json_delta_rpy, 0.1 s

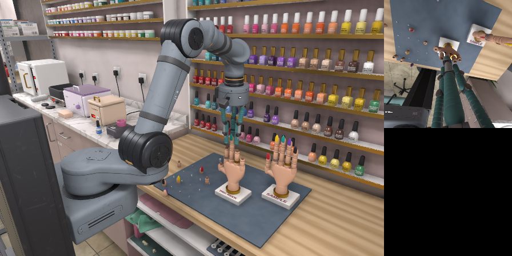R 531 -116 239, 2 2 -100, 85 -53 1, 25. Base. Camera -187 -622 620, 67 65 -36, 69 -72 -2

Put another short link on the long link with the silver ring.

{"arm": {"position": {"x": 0.1, "y": 0.0, "z": 3.4}, "grip": 0.25}}
